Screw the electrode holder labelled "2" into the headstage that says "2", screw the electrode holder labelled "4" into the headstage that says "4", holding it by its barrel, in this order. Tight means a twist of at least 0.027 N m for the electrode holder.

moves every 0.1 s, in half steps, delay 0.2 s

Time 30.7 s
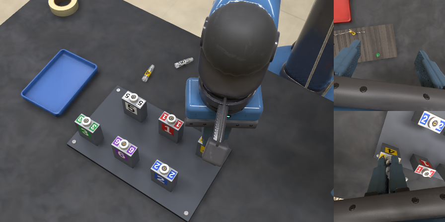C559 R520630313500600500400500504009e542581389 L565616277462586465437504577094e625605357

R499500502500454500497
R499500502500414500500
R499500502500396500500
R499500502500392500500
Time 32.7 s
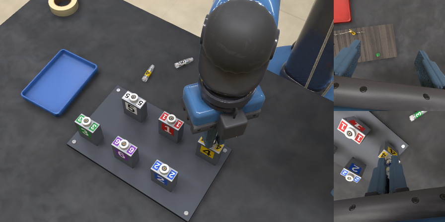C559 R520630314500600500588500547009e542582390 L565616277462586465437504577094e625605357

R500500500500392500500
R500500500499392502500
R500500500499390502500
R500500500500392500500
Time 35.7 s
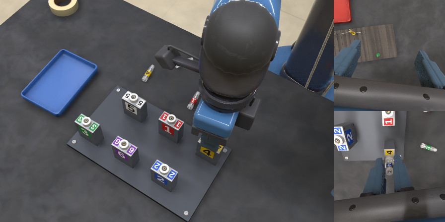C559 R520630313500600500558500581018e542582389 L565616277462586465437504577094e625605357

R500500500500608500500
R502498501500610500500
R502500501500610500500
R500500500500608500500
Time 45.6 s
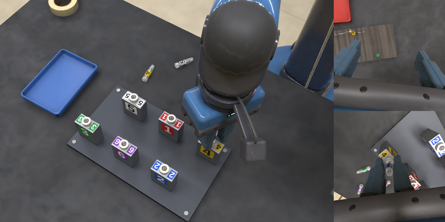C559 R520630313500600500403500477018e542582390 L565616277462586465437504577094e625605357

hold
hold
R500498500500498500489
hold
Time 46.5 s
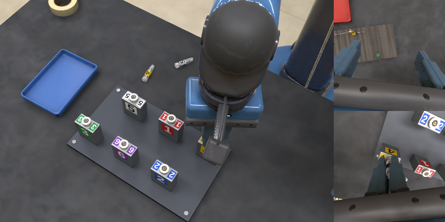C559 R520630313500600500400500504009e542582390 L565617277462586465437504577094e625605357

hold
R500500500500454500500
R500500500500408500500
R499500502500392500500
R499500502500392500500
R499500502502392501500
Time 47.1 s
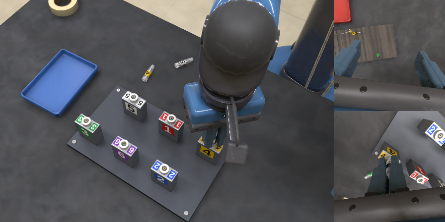C559 R520630313500600500408500460009e542582390 L565616277462586465437504577094e625605357

R499500502500392500500
R499500502500392500500
R500500500500392500500
R500500500500392500500
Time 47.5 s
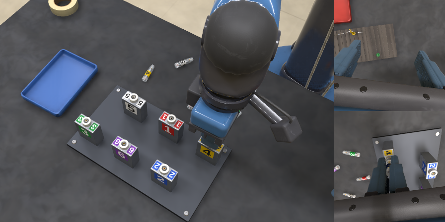C559 R520630313500600500467500405009e542582390 L565617277462586465437504577094e625605357

R500500500500392500500
R500500500500392500500
R500500500500390500500
R500500500499390502500
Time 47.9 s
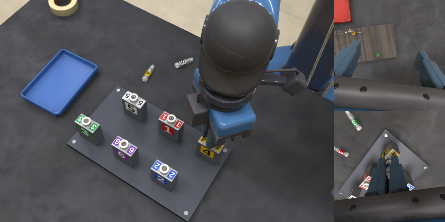C559 R520630313500600500548500412009e542582390 L565616277462586465437504577094e625605357

R500500500499392502500
R500500500500392500500
R500500500500392500500
R500500500500392500500
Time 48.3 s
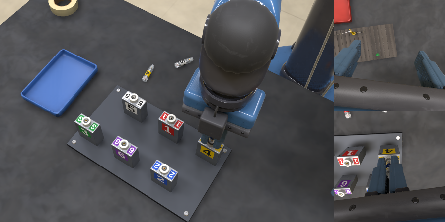C559 R520630313500600500597500477009e542582390 L565616277462586465437504577094e625605357

R500500500500392500500
R500500500500392500500
R500500500500392500500
R500500500500392500500
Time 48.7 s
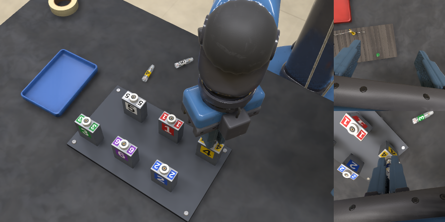C559 R520630313500600500583500556009e542582389 L565616277462586465437504577094e625605357

R500500500500390500500
R500500500500390500500
R500500500500392500500
R500500500498392499500
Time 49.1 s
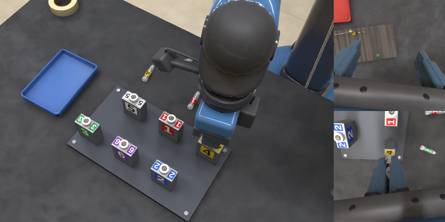C559 R520630313500600500514500599009e542581389 L565616277462586465437504577094e625605357

R500500500498392499500
R500500500500392500500
R500500500500400500500
R500496500500438500500
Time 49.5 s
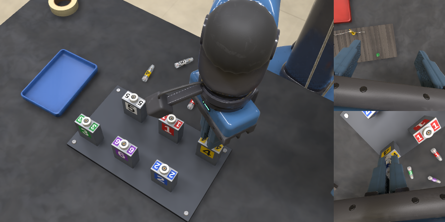C559 R520630313500600500437500577009e542582389 L565616277462586465437504577094e625605357

R500494500500478500500
hold
hold
hold
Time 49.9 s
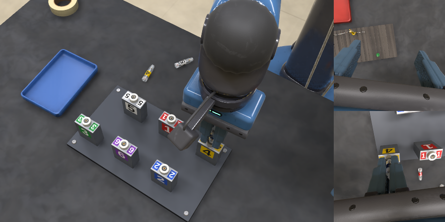C559 R520629313500600500412500548009e542581389 L565617277462586465437504577094e625605357

R500482500
R496468499
R478470489500504500500
R459482477500506500500
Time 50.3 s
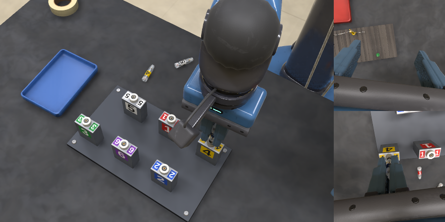C559 R519625313500600500412500548009e541581389 L565616277462586465437504577094e625605357

R444490464500508500500
R435496459500510500500
R438500462500508500500
R451504470499506502500
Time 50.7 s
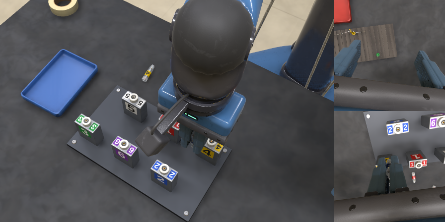C559 R508623306500600500415500553009e535570381 L565616277462586465437504577094e625605357

R472514483497504501500
R492522493
R500516500
hold
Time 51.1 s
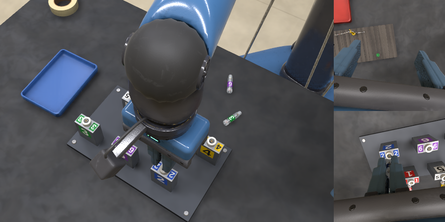C559 R501626302500600500417500556009e530560376 L565617277462586465437504577094e625605357

R500502500
hold
hold
R500502500
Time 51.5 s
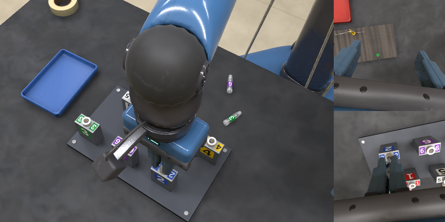C559 R501627302500600500417500556009e530560376 L565617277462586465437504577094e625605357

R500506500
R500508500
R500508500
R500506500
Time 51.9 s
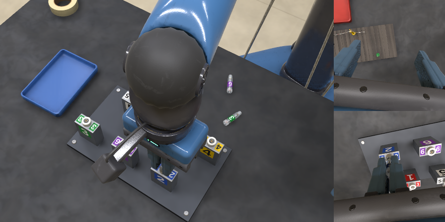C559 R501628302500600500417500556009e530559376 L565616277462586465437504577094e625605357

R500504500
R500504500
R500504500
hold
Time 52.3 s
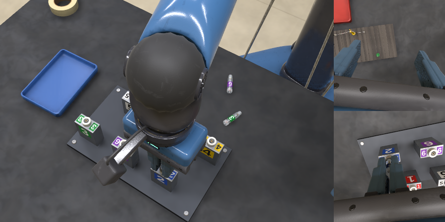C559 R501630302500600500417500556009e530559376 L565616277462586465437504577094e625605357

hold
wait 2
R500500500500508500500
R500500500500548500500
R500500500500588500500
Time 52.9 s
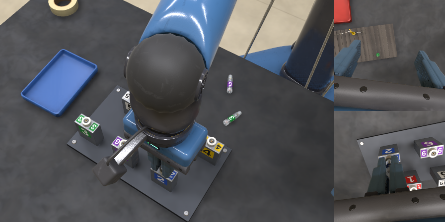C559 R501630302500600500417500556009e530559375 L565616277462586465437504577094e625605357

R500500500500604500500
R500500500500608500500
R500500500500608500500
R500500500500608500500
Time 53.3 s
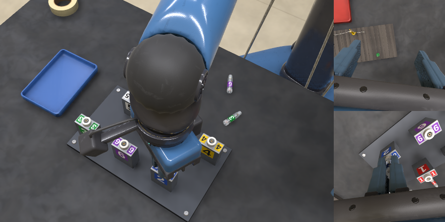C559 R501630302500600500469500595009e530558375 L565616277462586465437504577094e625605357

R500500500500610500500
R500500500500610500500
R500500500500608500500
R500500500500608500500
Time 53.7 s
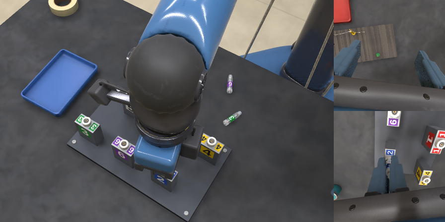C559 R501630302500600500549500587009e530558375 L565616277462586465437504577094e625605357

R500500500500610500500
R500500500500610500500
R500500500500608500500
R500500500500608500500
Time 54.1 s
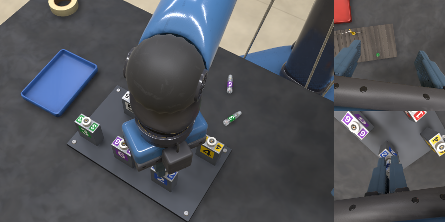C559 R501630302500600500598500522009e530558375 L565616277462586465437504577094e625605357

R500500500500608500500
R501500498500608500500
R501500498500610500500
R500500500500610500500
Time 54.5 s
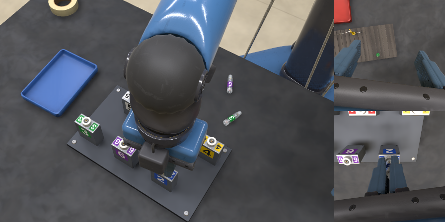C559 R501630302500600500582500443009e530558375 L565616277462586465437504577094e625605357

R500500500500608500500
R500500500500608500500
R500500500499608502500
R500500500499610502500
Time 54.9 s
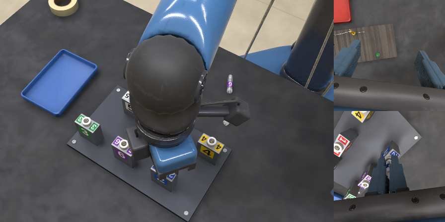C559 R501630302500600500513500401009e530558375 L565616277462586465437504577094e625605357

R501500498500610500500
R501500498500608500500
R500500500500608500500
R500500500498608499500
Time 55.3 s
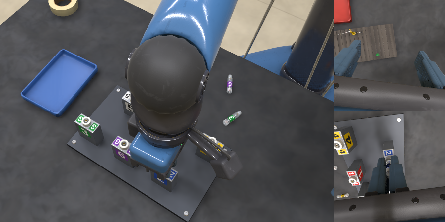C559 R501630302500600501435500424009e530557375 L565616277462586465437504577094e625605357

R500500500500608500500
R500500500500600500500
R500500500500562500500
R501500498500522500500
